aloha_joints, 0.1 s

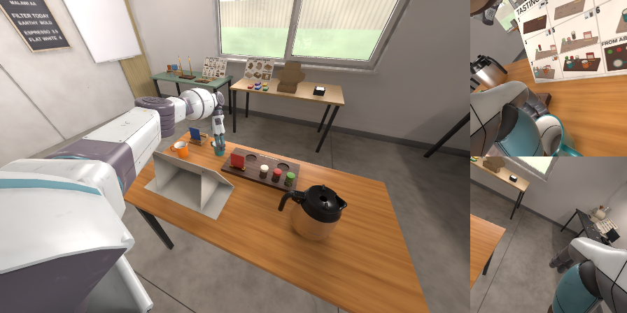R joints 22 76 48 116 84 -103 16, 483 -578 1299, 0 0 -100, 100 0 0, 119, tips 21 -14 152, 30 130 154, 6 130 155. L joints 99 50 -91 36 119 -104 -139, 708 617 874, 0 0 -100, 56 83 0, 67, tips 22 -16 153, 30 -103 155, 6 -103 154. Torso joints 478. Base. Head 39 41. Camera 182 54 1448, 58 48 -66, 64 -77 0
[1.733, 0.879, -1.597, 0.631, 2.073, -1.811, -2.422, 0.56, 0.022, -0.016, 0.153, 0.030, -0.103, 0.155, 0.006, -0.103, 0.154, 0.385, 1.320, 0.834, 2.027, 1.461, -1.790, 0.274, 1.00, 0.021, -0.014, 0.152, 0.030, 0.130, 0.154, 0.006, 0.130, 0.155, 0.478, 0.000, 0.000, 0.000, 0.688, 0.723]

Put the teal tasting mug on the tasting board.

[1.775, 0.902, -1.607, 0.729, 2.095, -1.801, -2.331, 0.43, 0.023, -0.032, 0.151, 0.029, -0.091, 0.154, 0.006, -0.096, 0.153, 0.384, 1.318, 0.835, 2.026, 1.459, -1.791, 0.272, 1.00, 0.021, -0.014, 0.152, 0.030, 0.130, 0.154, 0.006, 0.130, 0.155, 0.479, 0.000, 0.000, 0.000, 0.688, 0.723]
